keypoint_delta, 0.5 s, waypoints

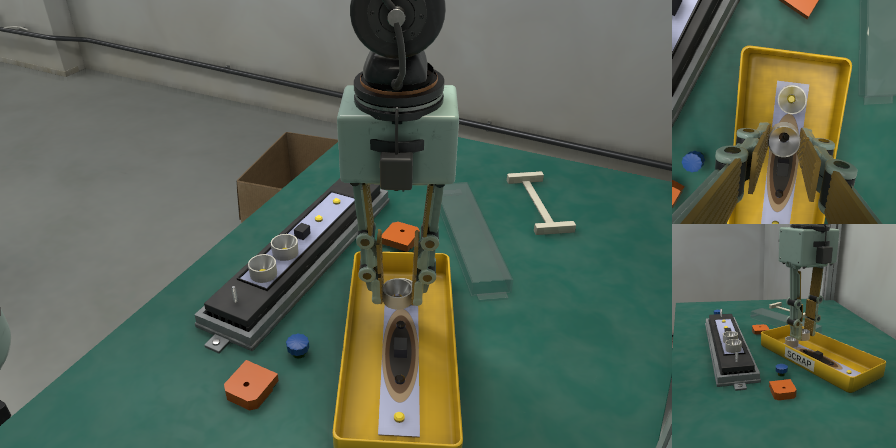R 53 505 595, 1 100 0, 99 -1 -12, 35. Camera 578, -2 57 82, 100 4 0

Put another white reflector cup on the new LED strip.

R452470590503499511489501489
